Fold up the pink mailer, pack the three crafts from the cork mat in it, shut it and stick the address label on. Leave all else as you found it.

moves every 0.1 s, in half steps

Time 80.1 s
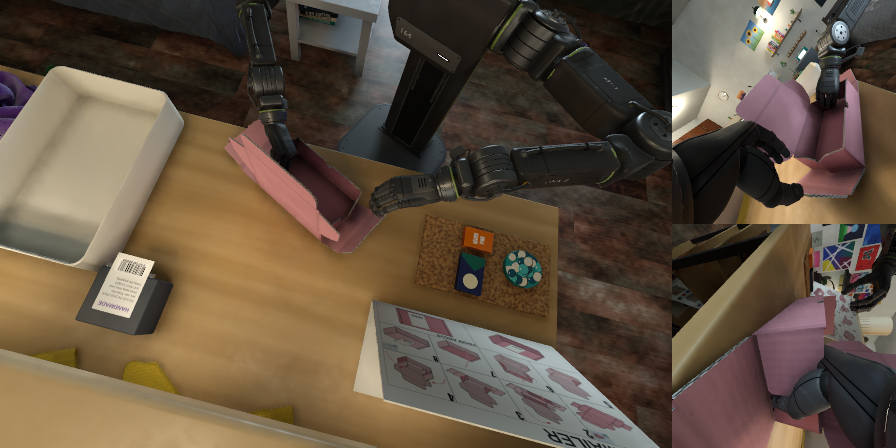C571 R475674341459573446577496437000t511532604i518543604m504543605r489542602l476542592e463636451 L538645306462591483592538493034t512484605i517437605m504437605r489437602l476435591e647609326

L531542403483524517500
L519534430488516515500
L509520463
hold
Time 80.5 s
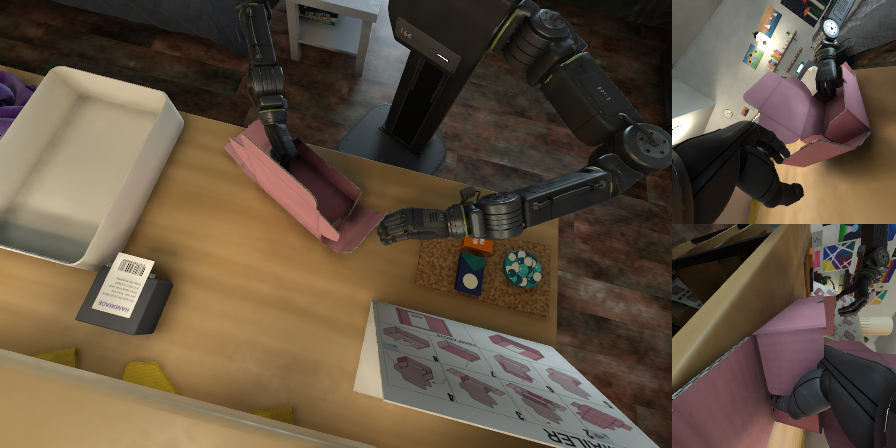C571 R475674341459573446577496437000t511532604i518542604m504542605r489542602l476542592e463636451 L541650294453586482588544483034t512484605i517437605m504437605r489437602l476435591e649618326

hold
L499500504498500499500
hold
hold
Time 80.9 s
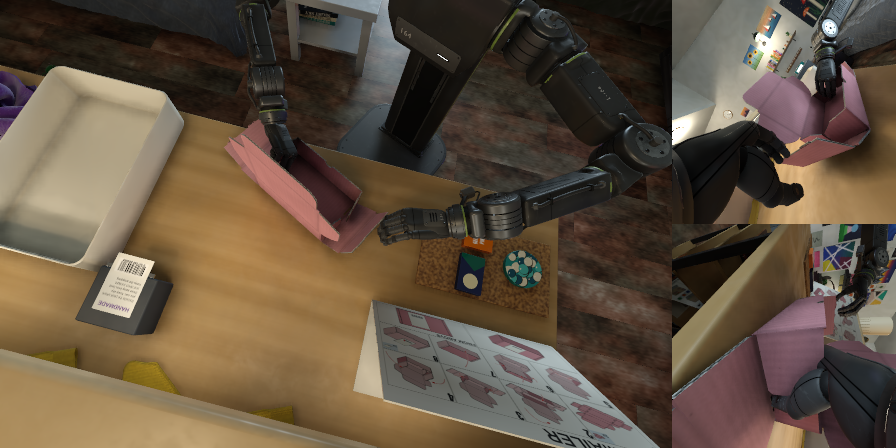C571 R475674341459573446577496437000t511532604i518542604m504542605r489542602l476542592e463636451 L541650294453586481588544482034t512484605i517437605m504437605r489437602l476435591e649618326

L497498501
hold
Rt504523489i499491496m500494496r501497499 L494506498500502500500
Rt506533481i499485493m500491494r501496498 L485532484499508502500
L475554476499512504500
